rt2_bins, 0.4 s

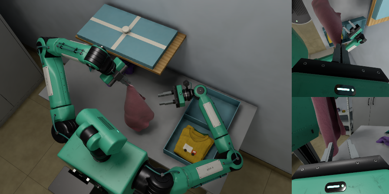R 479 -27 250, -60 79 -9, 80 61 0, 39. L 360 69 506, 25 -36 -90, 89 -27 36, 2. Base. Camera -96 -393 1452, 39 32 -86, 52 -85 -8

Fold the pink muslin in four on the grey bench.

0 131 152 126 133 132 164 172 128 129 128 128 128 128 255 128 128 128
